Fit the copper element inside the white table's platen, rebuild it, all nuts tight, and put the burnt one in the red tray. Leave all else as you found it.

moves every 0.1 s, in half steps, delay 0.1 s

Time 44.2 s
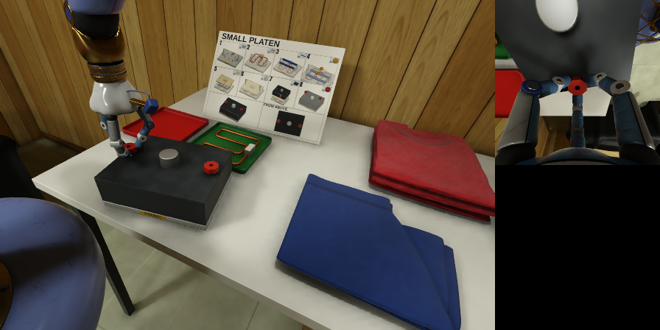C537 R441580366500600500424500435025t500480646i518510646m483510646e486473315

R501500502500388500500e527534500
R501500502499388498500
R501498502499388498500e522532500
R501498502500388500500
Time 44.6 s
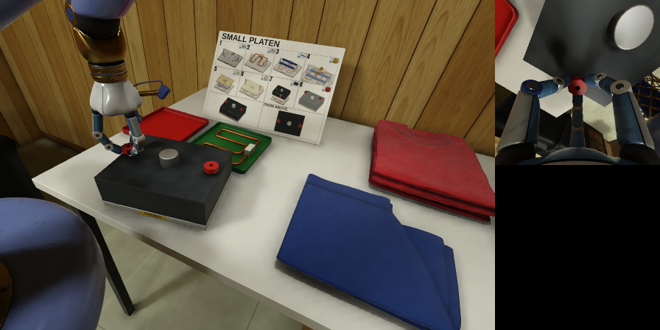C537 R441579366500600500498500400025t500480646i518510646m483510646e491479315

R501496502500412500500
R500492500500458500500
R500492500500490500500
R500494500
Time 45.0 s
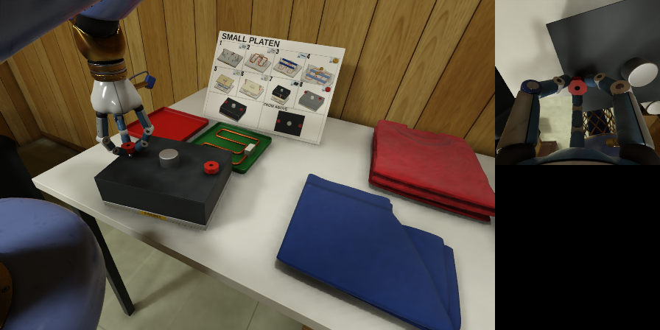C537 R441579366500600500555500417025t500480646i518510646m482510646e494483314

Rt500508497i488493494m513493494
Rt500510496i486492493m515492493
Rt500508497i487493494m513493494
Rt500509496
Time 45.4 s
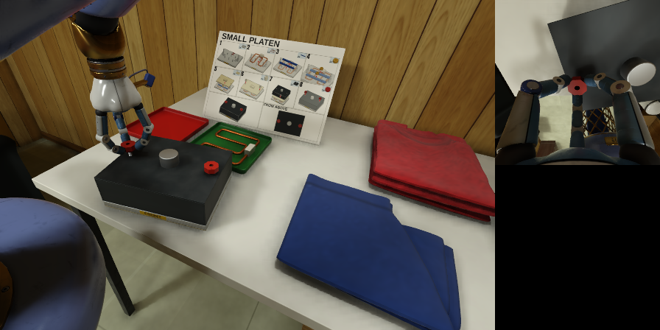C537 R441578366500600500555500417025t500479646i518510646m482510646e494483314

hold
R500492500
R500480500500504500500
R512466496500526500500e503480480
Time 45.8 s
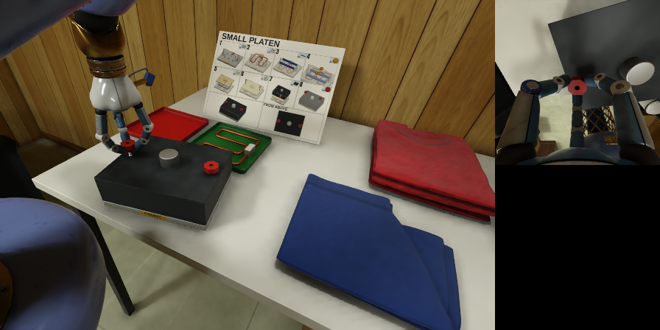C537 R441577366500600500555500416025t500479646i518510646m482510646e494483314

R532458488500562500500e506464459
R555464476500592500500t500510496m514492493e506454443
R572480469500606500500t500511495i485492492m516491492e506454434
R582492466500610500500t500513494i483491491m518490490e503458433
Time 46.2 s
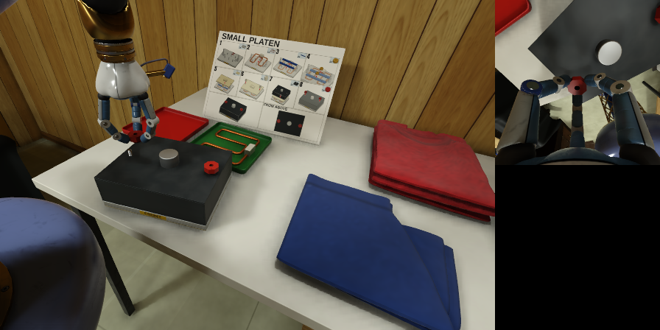C537 R449569363500600500507500400025t500479646i518510646m482510646e495476306

R584498465500612500500i482490490m519490490e500460435
R583500464500614500500e495462442
R583500464500614500500t500513494e490464446
R584500466500612500500e487468453
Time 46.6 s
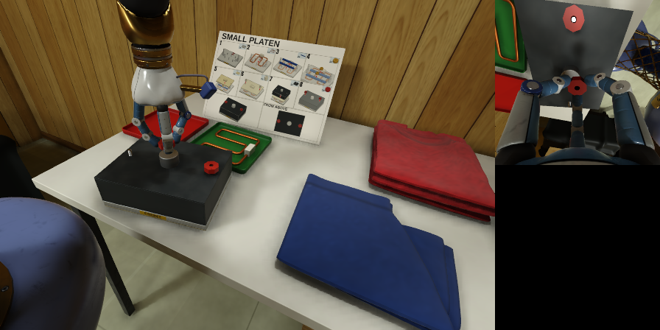C537 R467569356500600500430500429025t500480646i518510646m482510646e495467292

R585498465500612500500
R585498465500612500500
R584500466499612498500
R584502465499612498500
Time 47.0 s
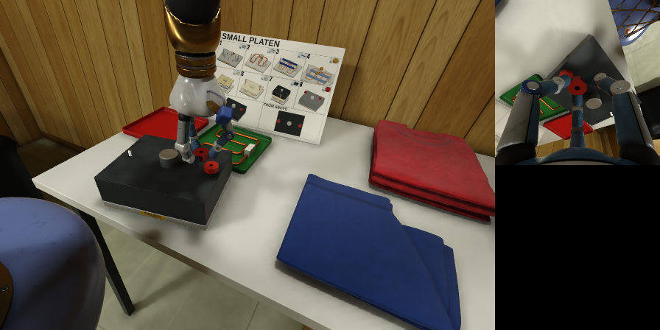C537 R485569348500600500400500505025t500480646i518510646m482510646e492460282

R584506466500612500500e492490484
R575522470500612500500e501500497
R558550477500612500500e508510520
R538572487502612499500e511518539
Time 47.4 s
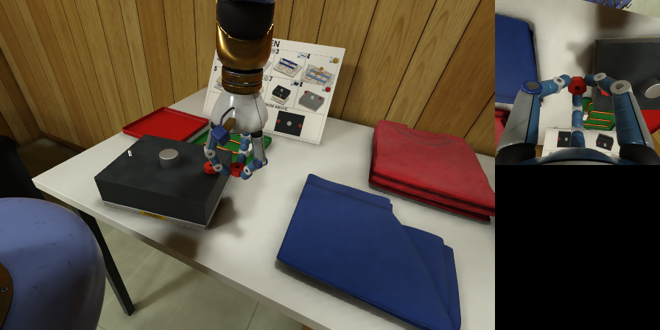C537 R502573341499600500438500578025t500480646i518510646m482510646e490458279

R524584490501612497500e511524551
R512586494499610498500
R506586499500608500500
R503574501502584499500
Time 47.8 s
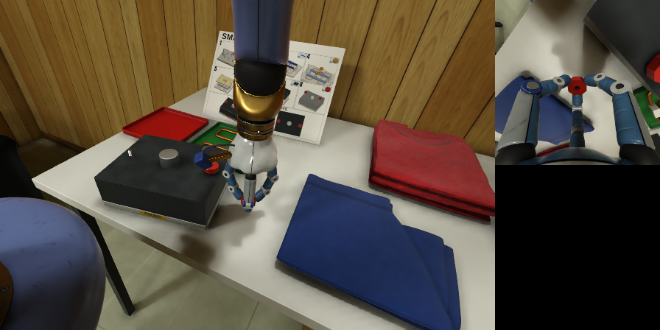C537 R507591339499600499516501599025t500480646i518510646m482510646e493463289

R500552500501544497500
R499530498
R497514499
hold
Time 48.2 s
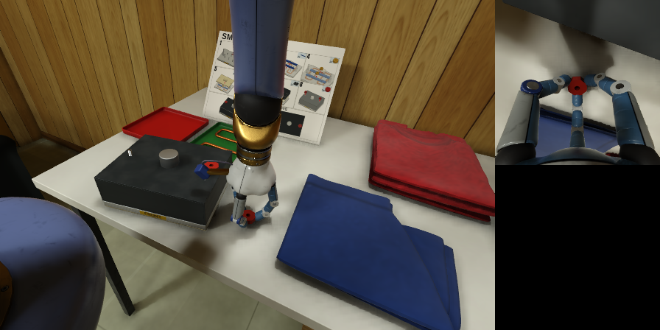C537 R507601339500600499545500590025t500480646i518510646m482510646e494469298

R500500500500500500500
R500500500
Rt500507497i491495496m510495495
R500498500t500501500i499500500m501500500
Rt500499500i501500500m499500500
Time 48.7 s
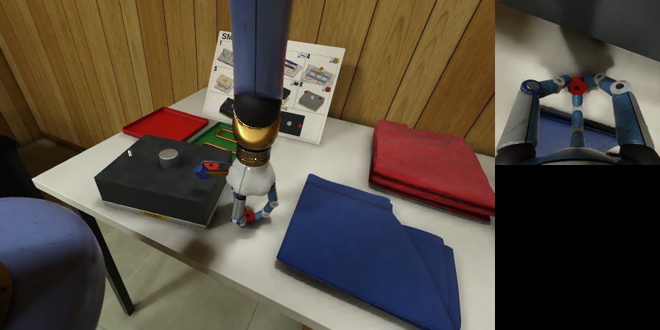C537 R507601339500600499544500590025t500480646i518510646m482510646e494469299

Rt500498500i501501500m499501500
Rt500498500i501501500m498501500
Rt500497500i502501500
Rt500494500i506503500m494503500
hold
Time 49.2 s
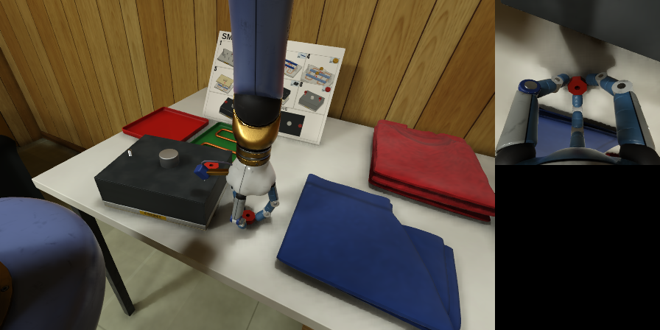C537 R507601339500600499544500590031t500476646i520512647m480512647e494469298

Rt500496500
hold
Rt500499500m499501500
hold
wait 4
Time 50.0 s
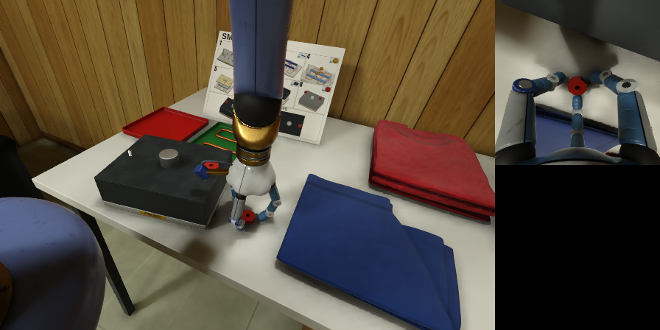C537 R507601339500600500544500590043t500471646i526515647m474515647e494469298

R500480500500502500500
R500460500500510500500
R497450499500544500500
R496450502500580500500
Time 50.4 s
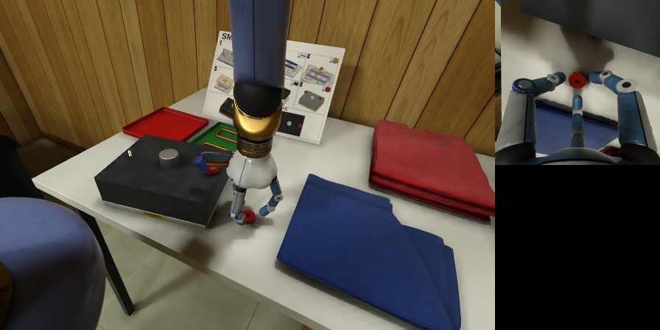C537 R507595339500600500551500586043t500470646i526515647m474515647e492466297

R496450505501598502500
R495450503501602502500e461466498
R491450505500602500500e457468500
R488452511500600500500
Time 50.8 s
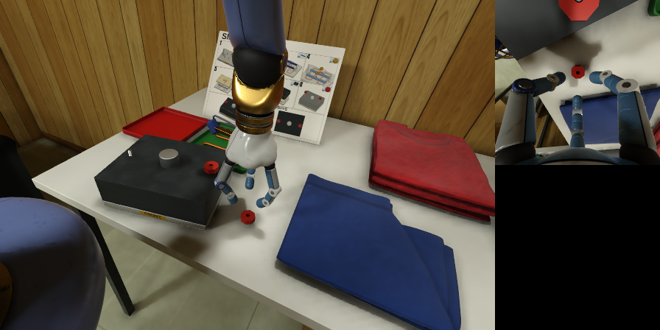C537 R506585340500600500595500531043t500470646i526515647m474515647e483458296

R482456514501600502500
R478460518501602502500
R469470523500602500500
R463482528500602500500
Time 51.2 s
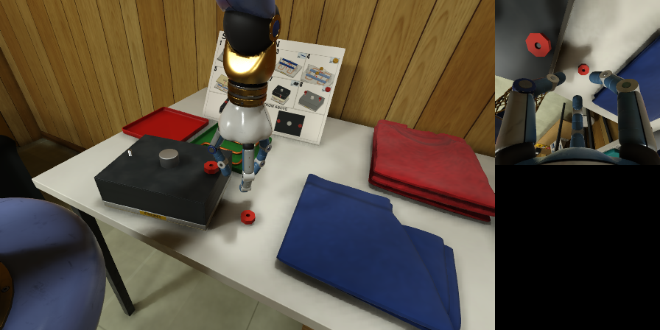C537 R502575343500600500590500456043t500470646i526515647m474515647e473452298

R461490529500602500500
R460496532501600502500
R460498532501600502500e468500526
R461500529500598500500e468500526
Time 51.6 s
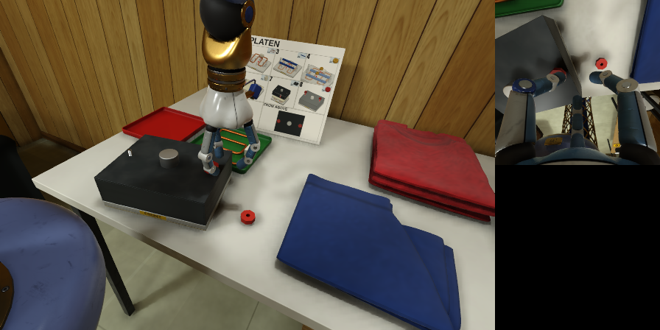C537 R494573350500600500536501407043t500470646i526515647m474515647e463450304

R469504523500580500500
R477506516500558500500
R489506510500532500500
R496504505500512500500
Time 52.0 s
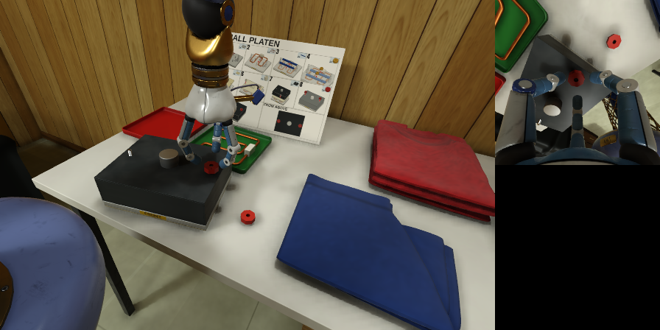C537 R488574354500600500483500401043t500470646i526515647m474515647e457450309

hold
hold
hold
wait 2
R498512501
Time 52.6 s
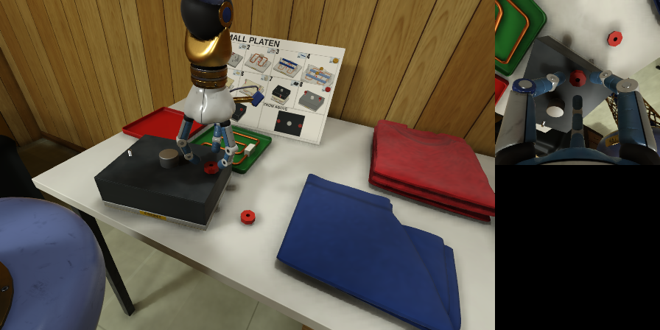C537 R487575355500600500481500402043t500470646i526515647m474515647e457450310

R497524499
R499528498
R499524498
R500514500
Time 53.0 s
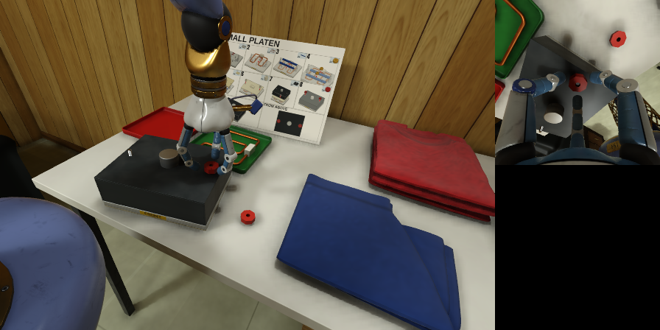C537 R487580355500600500481500402043t500470646i526515647m474515647e458452312

R500504500
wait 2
R500500500t500502501i497499500m503498500
Rt500504501i495498500m505497500
Rt500504500
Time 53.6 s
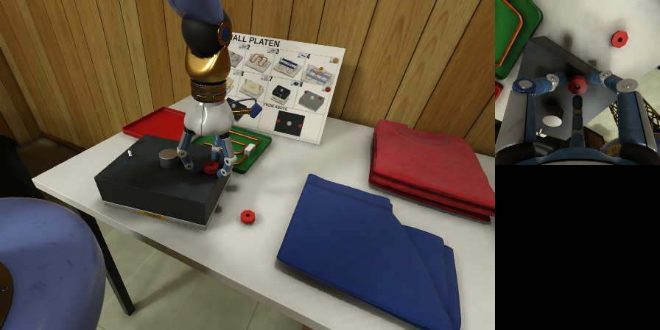C537 R487581355500600500481500402043t500471646i525515647m474515647e459453313

Rt500506500i496497500m505497500
Rt500506500i496497500m505497500
Rt500505500i496497500m505497500
Rt500501500i495497500m505497500
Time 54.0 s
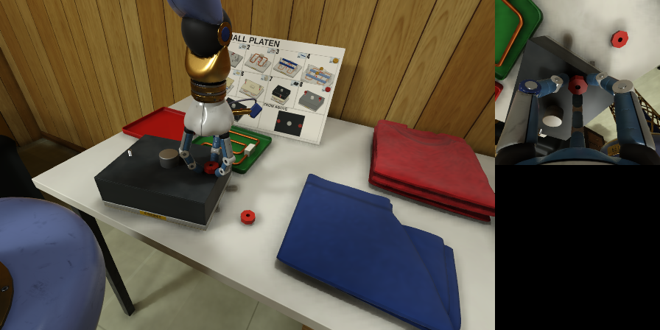C537 R487581355500600500481500402029t500478647i520511647m481511647e459453313

Rt500504498i495497498m504498498
Rt500512495i486492493m513492493
Rt500519491i478488487m521488487
Rt500521490i476486485m524487485
hold
R500498500500498500500i476486485
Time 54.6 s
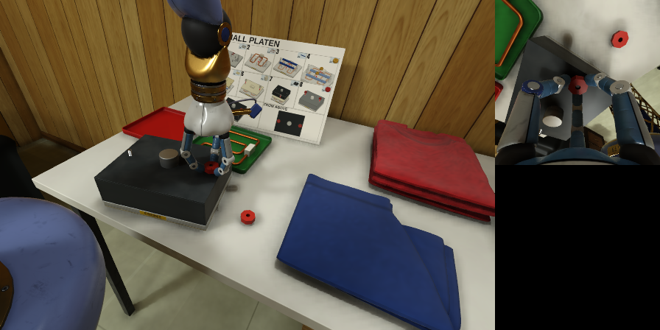C537 R487581355500600500481500402024t500480646i518510647m483509646e459453314

R500498500500484500500
R500498500500468500500
R500498500500462500500
R500498500500460500500t500516492i480486487m521490488
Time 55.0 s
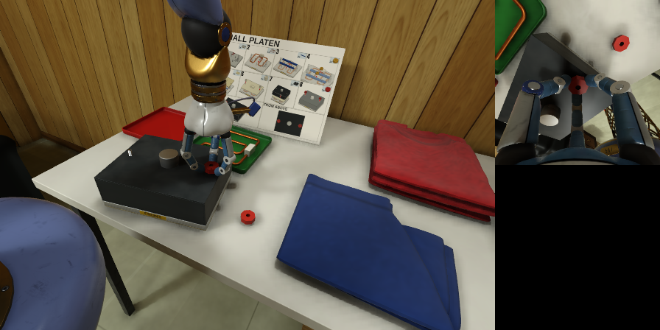C537 R487581355500600500493500400024t500480646i517511646m483509646e459453313

R500498500500458500500t500513494i484488490m517493491
R500498500500458500500
R500498500500460500500m518493491
R500498500500462500500
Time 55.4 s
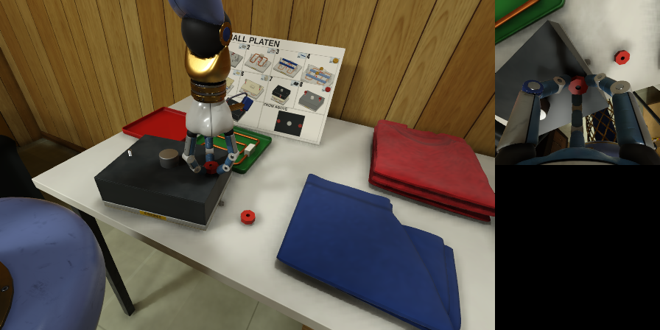C537 R487581355500600500527500404024t500480646i518511646m482509646e462453312

R500498500500476500500
hold
hold
hold
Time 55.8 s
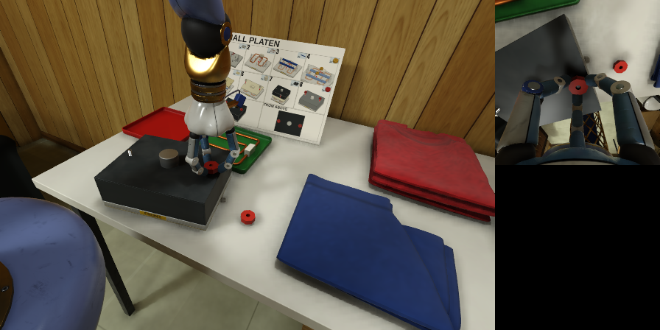C537 R487581355500600500540500408024t500480646i518511646m483510646e463453311

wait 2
R500496500
hold
Ri482487489m519492490
Rt500515493i480485487m521491488
Rt500517491i478484485m524489486
R500496500500488500500t500518491
R500496500500464500500t500517492e515500490
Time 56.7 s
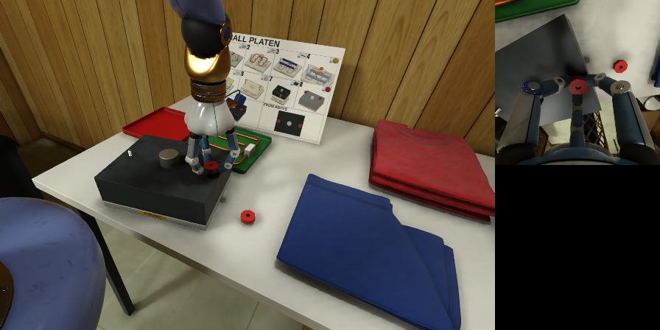C537 R487581355500600500541500409024t500480646i518511646m483510646e463453311

R500496500500436500500i478485486m523490487
R500496500500406500500
R500496500500388500500
R503496501500382500500
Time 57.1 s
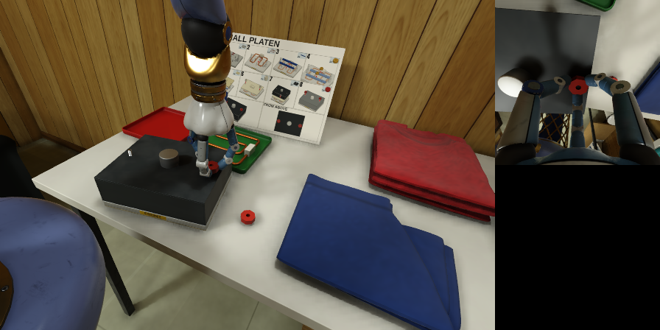C537 R487581355500600500583500444024t500481646i518511646m483510646e466453309

R503496501500382500500e534506478
R501496502500382500500t500516492i479485486
R501496502500382500500
R501496502500382500500e535510477
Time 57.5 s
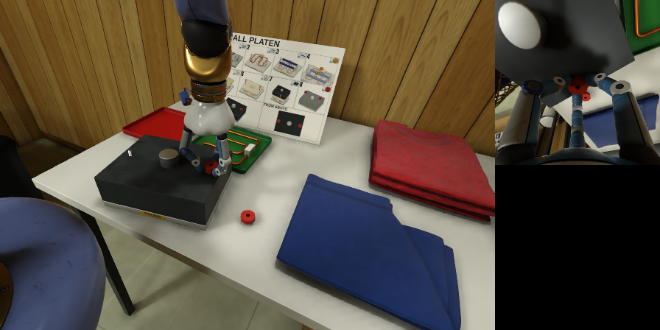C537 R487581354500600499592500539024t500480646i518511646m483510646e475455304

R501496502500384500500
R501496502500384500500
R499496503499382498500i480485487m523492487e534514478
R499496503500382500500
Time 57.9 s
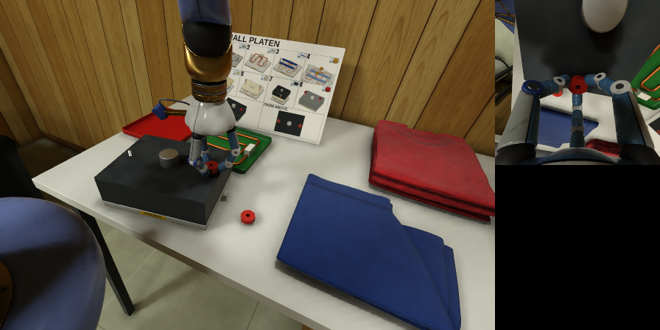C537 R487581354500600499540501592024t500480646i518510646m483509646e480457301

R499496503500382500500
R498496501500382500500
R498496501500382500500e535522477
R498496501500382500500
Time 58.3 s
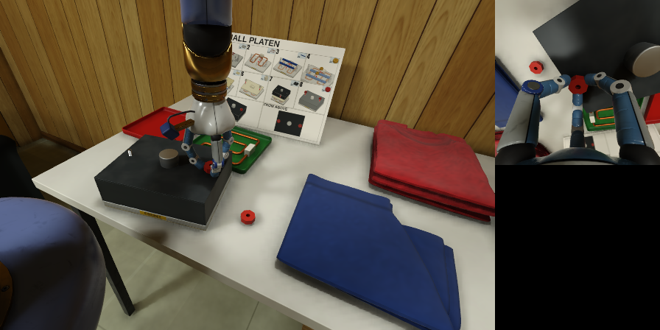C537 R487581355500600500455500589024t500480646i519510646m484510646e487461296

R498496501500382500500i478487487m521491488
R496496502499382498500e535530480
R498496501499382498500
R497496499500382500500
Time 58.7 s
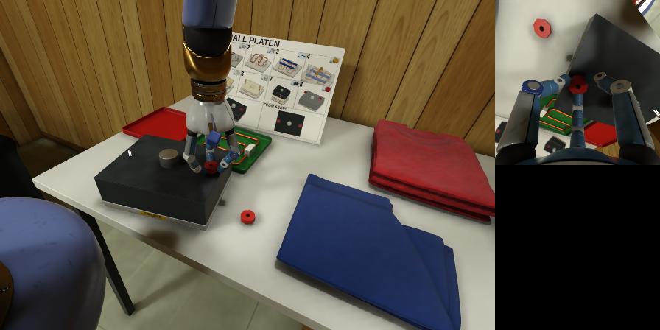C537 R487580355500600500402500522024t500480646i519510646m484510646e495467292

R497496499500382500500
R498496501500382500500e529534483
R498496501499384498500
R499496498499384498500
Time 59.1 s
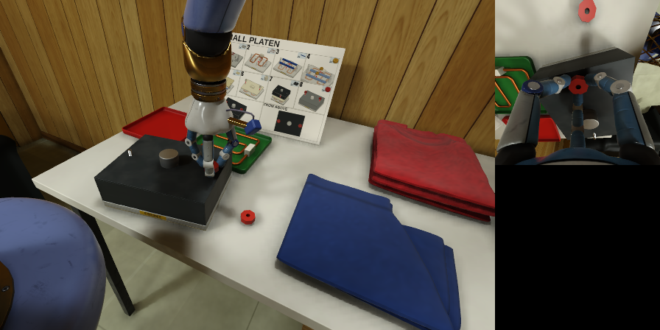C537 R487580355500600500421500439024t500480646i519510646m484510646e502473288

R499496498498382501500e526534484
R500496500498382501500
R500496500500408500500
R500496500502454499500
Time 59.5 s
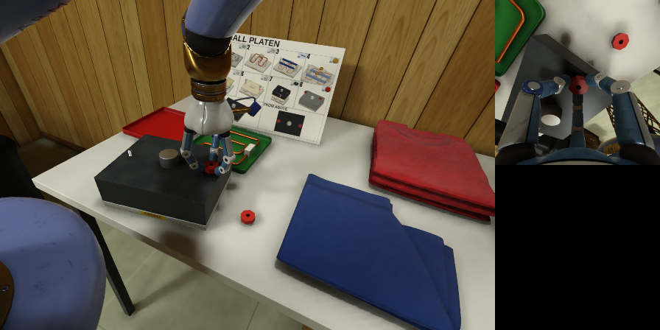C537 R487580355499600500494500400024t500480646i518511646m484510646e507480285

hold
R500496500500500500500
hold
hold
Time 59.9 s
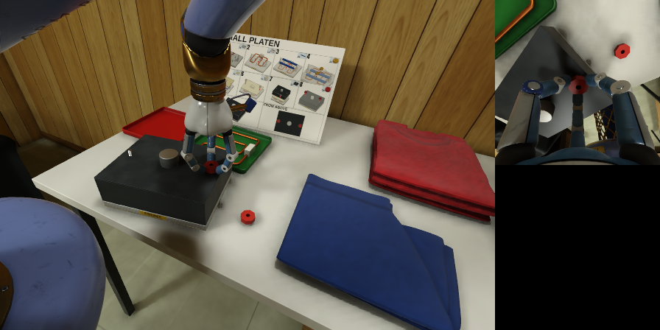C537 R486580355500600500506500400024t500480646i519511646m484510646e507482284

Rt500508497i488492494m511495495
Rt500501500i499500500m501500500
Rt500499500i501500500m499500500
Rt500499500i501501500m499501500
Rt500498499i501500499m499501499
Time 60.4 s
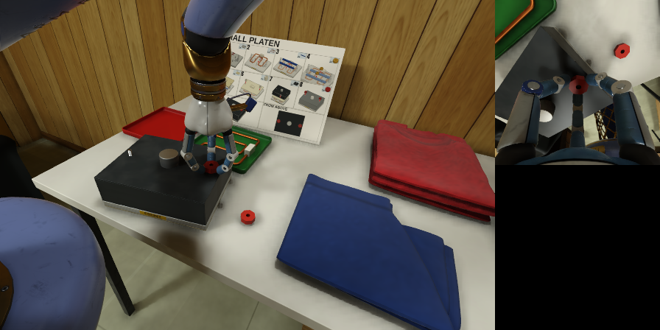C537 R487580355500600500506500400029t500478647i520512647m481511647e507481284

Rt500497499i502501499m498501499
Rt500494500i505502500m494503500
Ri504502500
Rm496502500
hold
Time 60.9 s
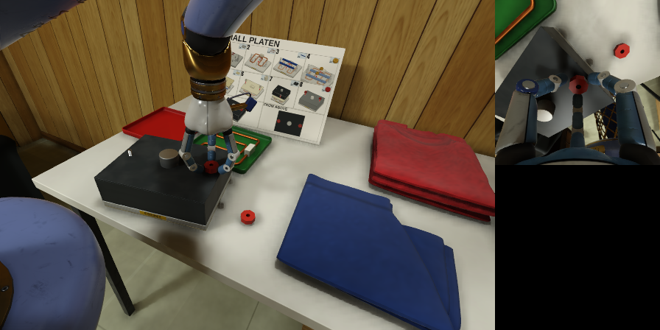C537 R487580355500600500506500400038t500473646i524514647m477514647e507481284

R500500500500526500500e498498501
R500500500500574500500
R500500500500606500500
R500498500500616500500e480470510
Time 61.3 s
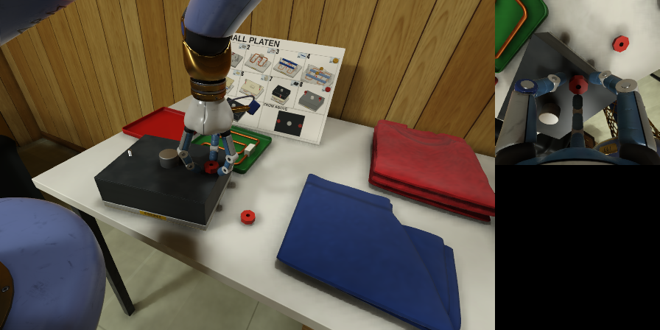C537 R487580355500600500481500402040t500472646i525514647m476514646e506480285

R502498499502618499500
R502500499502618499500
R498500501501618502500e474470516
R500498500501618502500
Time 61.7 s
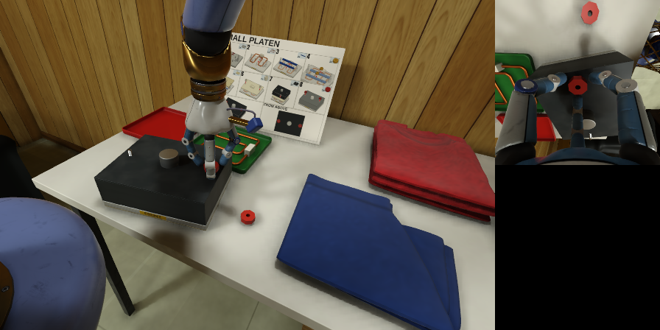C537 R487580355501600500412501452040t500472646i525514647m476514646e501472288

R502498499500618500500
R499498498500618500500e471472517
R498500501501616502500
R500500500503616501500
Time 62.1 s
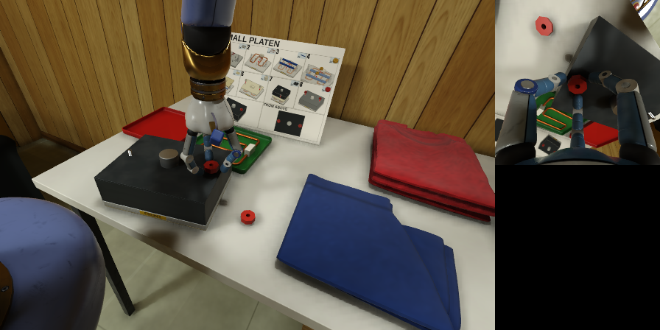C537 R487580355500600500407500537040t500472646i525514647m476514646e495466292

R500498500500618500500
R500498500500618500500e467478519
R500500500500618500500
R500500500501618502500
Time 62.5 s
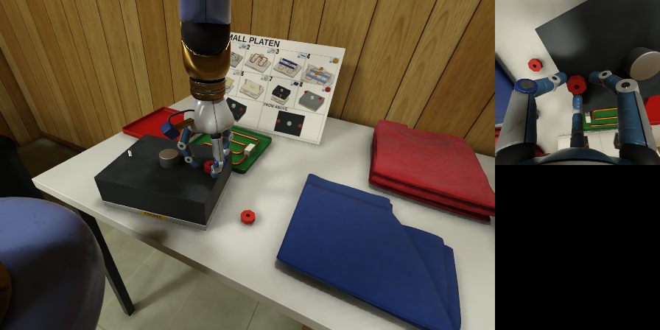C537 R487580355500600500469500595040t500472646i525514647m476514646e487461296

R500498500501616502500
R500498500500616500500
R500498500500618500500e469486518
R500500500502618499500
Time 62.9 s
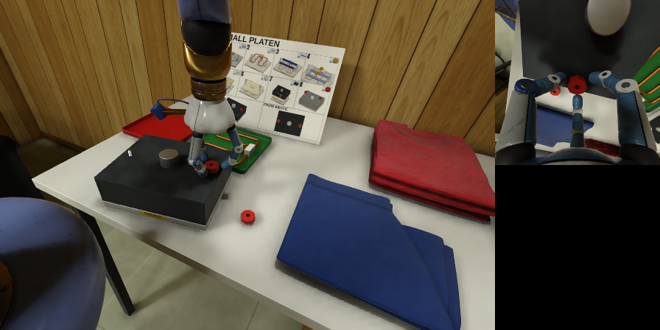C537 R487580355500600499554501584040t500472646i525514647m476514646e480457301

R500500500502618499500
R499500498500616500500
R500498500501616502500
R500500500501618502500e473494514
